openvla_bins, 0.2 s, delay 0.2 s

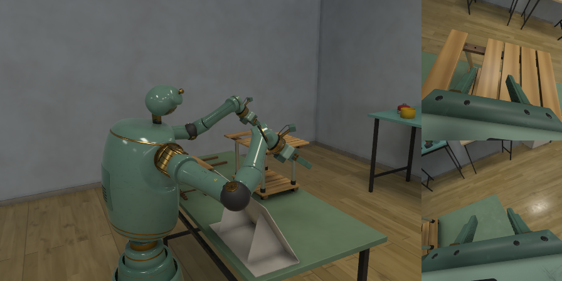R 351 82 1341, 81 50 32, 22 25 -94, 66. L 262 -80 1963, 68 55 49, 44 24 -87, 66. Base. Camera 828, -4 -96 -28

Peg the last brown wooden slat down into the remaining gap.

128 128 128 128 128 128 153 128 128 128 128 128 128 152 117 145 116
